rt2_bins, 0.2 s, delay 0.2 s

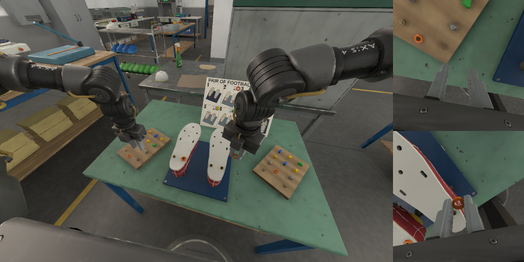R 418 -80 207, 0 0 -100, -51 -86 0, 18. L 442 325 142, 0 -1 -100, -11 -99 1, 29. Base. Camera 130 14 594, 70 11 -71, 16 -99 0

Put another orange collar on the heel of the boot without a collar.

0 122 147 124 128 128 128 254 132 151 109 128 128 128 188 128 128 128
